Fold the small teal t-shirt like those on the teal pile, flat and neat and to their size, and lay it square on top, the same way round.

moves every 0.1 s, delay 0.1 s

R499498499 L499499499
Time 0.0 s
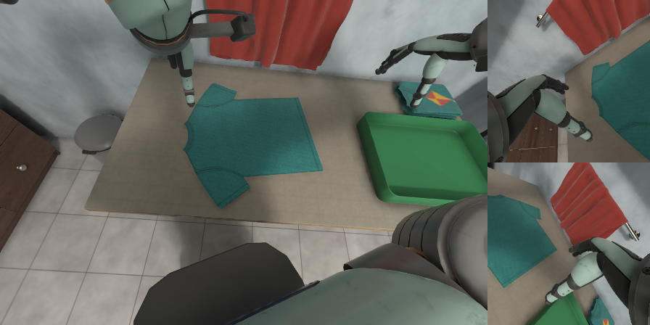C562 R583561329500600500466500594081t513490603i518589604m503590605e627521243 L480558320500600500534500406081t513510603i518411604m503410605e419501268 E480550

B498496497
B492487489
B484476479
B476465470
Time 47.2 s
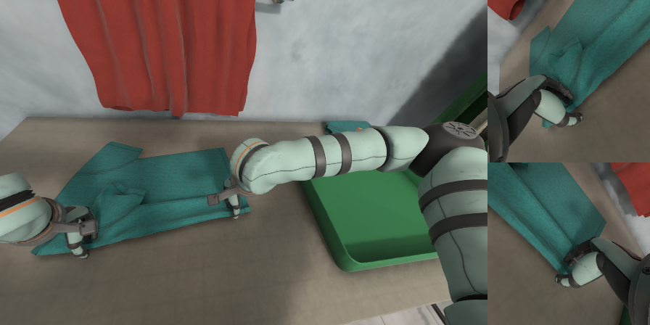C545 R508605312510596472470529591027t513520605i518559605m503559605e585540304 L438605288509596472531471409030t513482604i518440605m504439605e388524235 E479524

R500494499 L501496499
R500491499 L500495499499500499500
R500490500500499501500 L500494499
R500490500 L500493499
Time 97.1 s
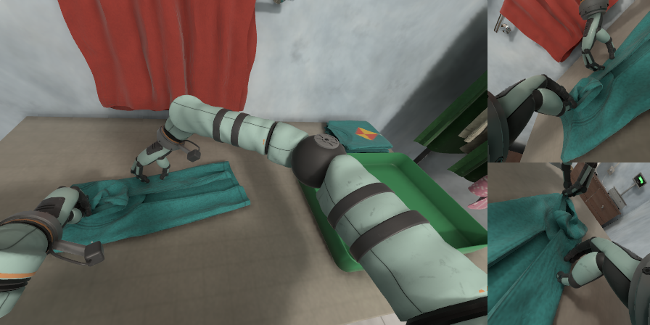C545 R456606333500600500405500469019t514530601i518557604m504565604e541553307 L436596298489595531531533411000t512451598i517463600m504459597e381555229 E479524

Rt499497501i500498500m500494500 L503505494502500501500
Rt499495502i500500501
Rt499495502
Rt499496502m500499501
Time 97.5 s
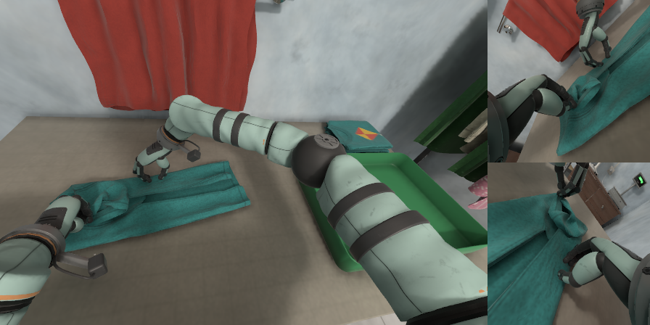C545 R456606333500600500405500469019t513526603i518556604m504559604e541553307 L436597297489594532531534411000t512451598i517463600m504459597e381557228 E479524

Rt500497501
Rm500499501
Rm500498500
Rt500498501 Lt522563502m504453510
Ri500501501 Lt522566501i491443500m505451509
Lt521572498i491438497m505446507
Li490438497m506439505
Ri500499500m500499500 Lm506442505
Lm506440504
Rt499500500 Lm506442504
Lm506440504
Lm506443504
Lm506441504
Rm500499500 Lm506444504
Lm506441505
hold
Li490439497m505441505
hold
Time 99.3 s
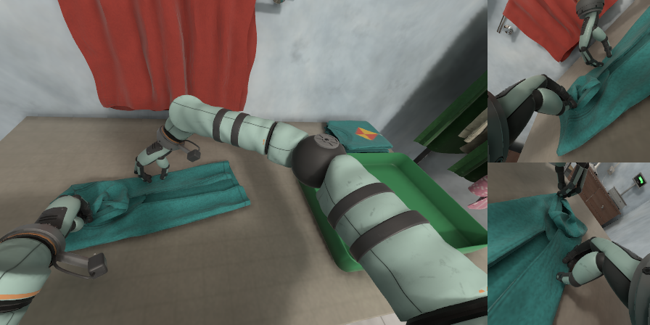C545 R456606333500600500405500469020t513524604i518556605m504556605e541553307 L436597297489594532531534411000t512451598i517462600m504457597e381557228 E479524

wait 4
Li490440497
hold
Lm504441505
hold
hold
hold
Lt523573497i491440497
Lt521573497
Lt522573497
hold
Lt521573497
hold
hold
Lt520573498
Lt523573497i492440497
Lt520573498
hold
Lt521573498
Lt523573497
Lt521573498
Lt522573498
hold
Lt522573497
Lt524573497
hold
Lt524573497i493440497
hold
Lt524572497
Lt523572497
hold
Lt521572498
Lt523571498
Lt519571498
Lt522571498
Lt519571499
Lt518570499i493439497
Lt522570498
Lt522570499
hold
Lt521570499
hold
Lt518569500m503441505
Lt521569499
Lt517569500
Lt520569500
Li492438497
Lt516568501
Lt520568500
Lt517568501
Lt520568500
Lt516568501
Lt519567500
Lt516567501m504441505
Lt519567501i493439497
hold
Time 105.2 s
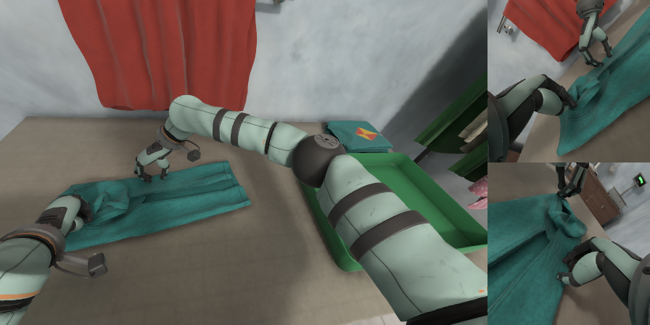C545 R456606333500600500405500469020t513524604i518556605m504556605e541553307 L436597297489594532531534411000t512451598i517462600m504457597e381557228 E479524

hold
Lt518566501
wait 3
Lt517566501
hold
Lt516566501
hold
Lt515566502
Lt514566502
hold
Lt513566502i493438497
hold
Lt512566502
hold
Lt511567502
hold
Lt510567502
hold
Lt509567502
hold
Lt508567502
hold
Lt507567502
hold
Lt506567502
hold
Lt505566502
hold
Lt504566502
Lt503566502
hold
Lt502566502
Lt501566502m505441505
hold
Lt500566501
Li494438497
hold
Lt501566502
hold
Lt499566501
Lt500566501
hold
Lt499566501
Lt501566501i495437498m505441505
Lt499566501
Lt498564502
hold
Lt501567501
Lt499566501
Lt497564501
Lt498564502
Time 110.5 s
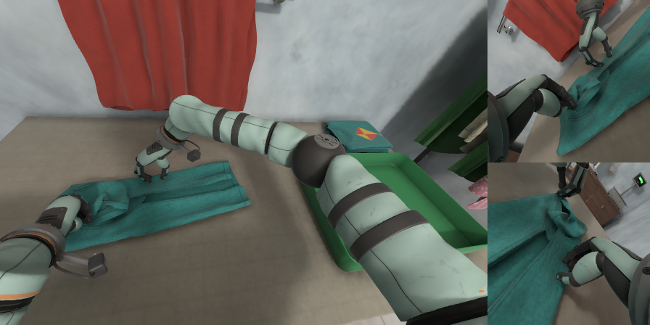C545 R456606333500600500405500469020t513524604i518556605m504556605e541553307 L436597297489594532531534411000t512451598i517463600m504457597e381557228 E479524

Lt501566501
Lt501566500
Lt501565500i496438497
Lt509533507i500472506m500479509
Lt514518504i501486504m499484507
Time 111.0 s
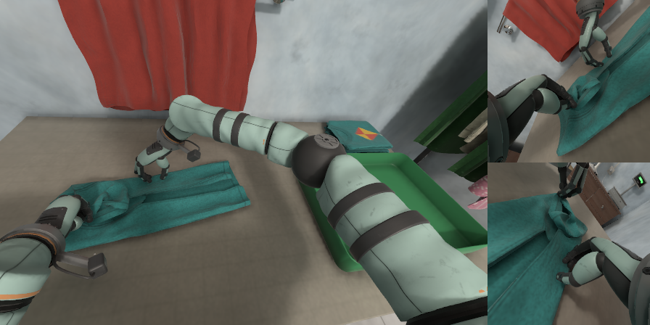C545 R456606333500600500405500469020t513524604i518556605m504556605e541553307 L436597297489594532531534411000t512449599i517461600m504455597e381557228 E479524

Li501485504
Lt514526506i500484505m500485507
Lt513529508
Lt513530508i500483506
Lt513531508
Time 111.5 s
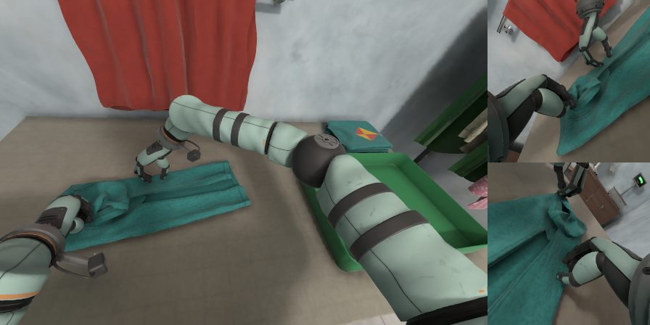C545 R456606333500600500405500469020t513524604i518556605m504556605e541553307 L436597297489594532531534411000t512452596i517464598m504457595e381557228 E479524

Lm500485508
Lt513532509
Lt513533509
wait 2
Li499507494m501512488
hold
Lt513533508i499506493m501512487
Lt513532507i500503495m501510488
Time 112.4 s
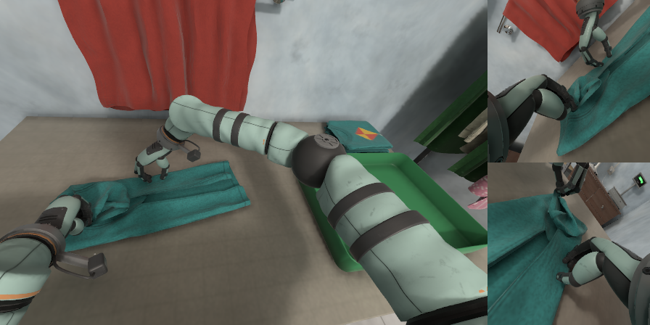C545 R456606333500600500405500469020t513524604i518556605m504556605e541553307 L436597297489594532531534411000t512457597i517469594m504464591e381557228 E479524

Li500503495
Li500503495
Li500502495m500507490
Lt513529508i500502495
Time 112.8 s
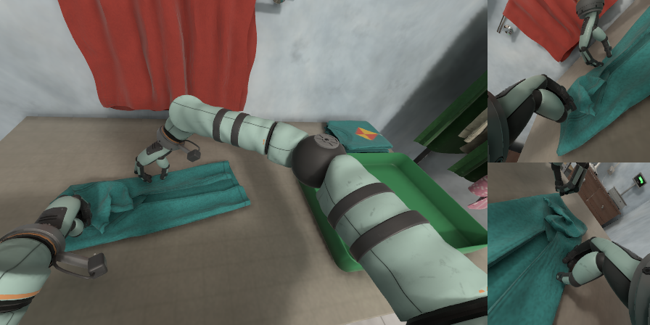C545 R456606333500600500405500469020t513524604i518556605m504556605e541553307 L436597297489594532531534411000t512458597i517470592m504466590e381557228 E479524

Li500502495
Li500503495
hold
Li500503495
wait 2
L501499499i500502495
hold
L502499500i500502495
Li500502494
hold
Lt513529508
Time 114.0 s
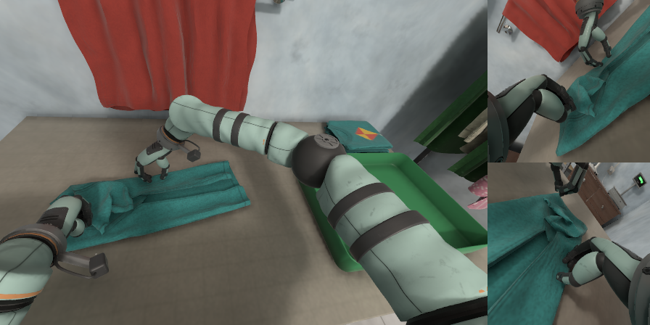C545 R456606333500600500405500469020t513524604i518556605m504556605e541553307 L436598297489594532531534411000t512458596i517470591m504466590e381557229 E479524

Li500503494
Lt513532508
Lt513531508
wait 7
L500493499499500500500
L500487499498500499500
L500484500497501499500
L500482501496501499500
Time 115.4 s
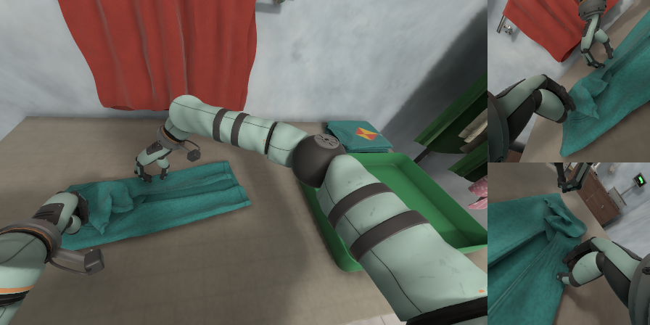C545 R456606333500600500405500469020t513524604i518556605m504556605e541553307 L436594297490595530530532410000t512458596i517470591m504466590e381554228 E479524

L499483502496500499500
L499485503496499498500
L499486506495500498500e501487503
L498487509494500498500
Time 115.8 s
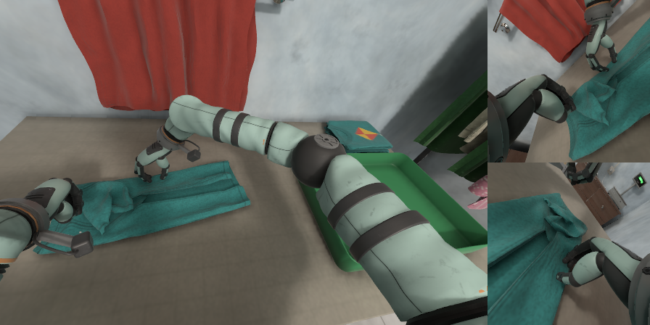C545 R456606333500600500405500469020t513524604i518556605m504556605e541553307 L435588298492597524531526409000t512458596i517470591m504466590e381550229 E479524

L497488513494500498500
L497490516495500498500
L496492517495500498500
L496494516495500499500
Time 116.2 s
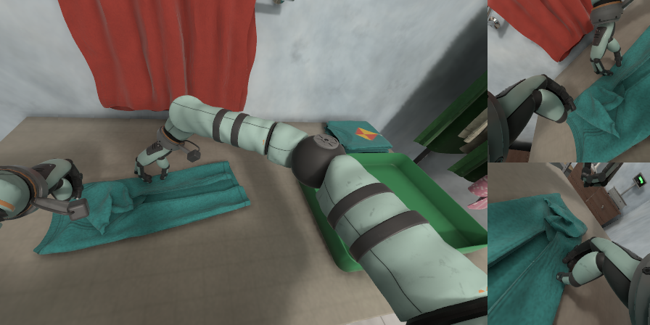C545 R456606333500600500405500469020t513524604i518556605m504556605e541553307 L433584305495599514532515406000t512458596i517470591m504466590e382545232 E479524

L496496515496500499500
L498497513497500499500
L499497507
hold
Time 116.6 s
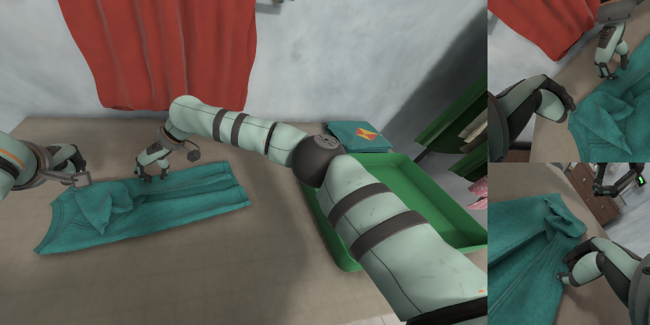C545 R456606333500600500405500469020t513524604i518556605m504556605e541553307 L432583310497600509532510406000t512458596i517470591m504466590e384545235 E479524

hold
hold
Lt501520508i501488508m499492507
Lt499522508i502470514m498472515
Lt497529509i503466514m498468515
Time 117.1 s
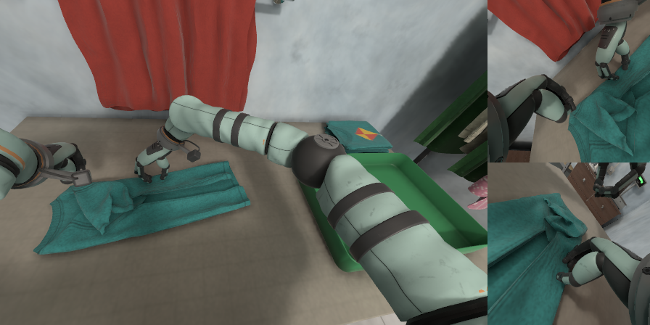C545 R456606333500600500405500469020t513524604i518556605m504556605e541553307 L432583310497599510532510406000t512457596i517469593m504464592e384545235 E479524

Lt496535509i505465511m497463512
Lt495539509i505461509m498464511
Lt495545509i505455509m498461511
Lt500543501i502464501m500472503
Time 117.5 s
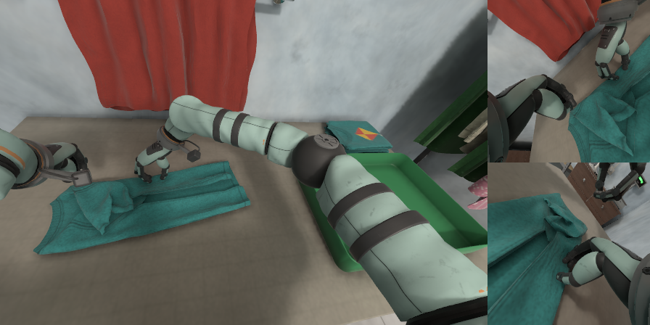C545 R456606333500600500405500469020t513524604i518556605m504556605e541553307 L432583310497599510532510406010t509467602i520448604m502441603e384545235 E479524

Lt503525497i499482497m501483500
Li497492497m501488499
Lt503506499
L501498500500501500500t502496501i498501500m500501499
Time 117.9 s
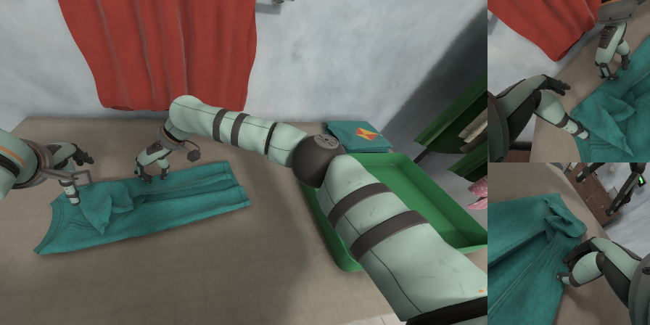C545 R456606333500600500405500469020t513524604i518556605m504556605e541553307 L432583310497599510532510406081t510509603i520414605m503411606e384545235 E479524

L500499501499504499500t501489501i499506500m500509500
L499499503499506499500t501487501i499509500m500512500
L499498504499508500500t501489500m501512500
L499499504498509500500t501491499i499508499m501512500
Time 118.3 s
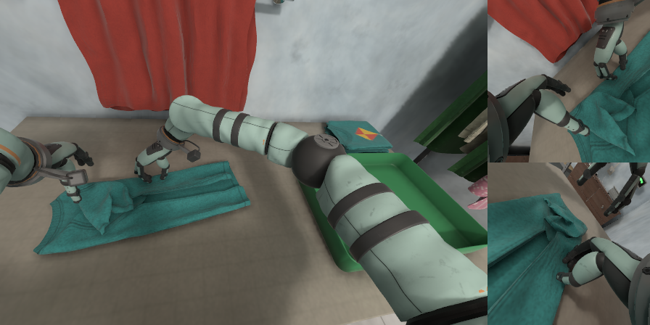C545 R456606333500600500405500469020t513524604i518556605m504556605e541553307 L432583312498600509526509404066t512499605i518422606m503420605e383545234 E479524

L499500504498510500500t501490500i499510500m501512500
L498500505498512500500t500488500i500511500m500512500
L498500505498513499500t500488500i500511500m500512500
L499501505498513499500t500497500i500502500m500501500
